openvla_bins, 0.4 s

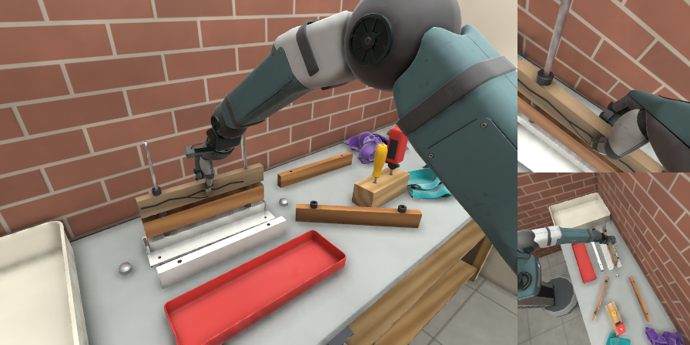R -139 35 740, -7 90 43, -49 -41 77, 16, tips 15 32 124, 23 63 125, 7 63 125. Base. Camera 527, -3 -88 -48

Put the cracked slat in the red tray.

127 102 114 130 128 128 3 128 128 128 128 128 128 128 128 128 128 128 128
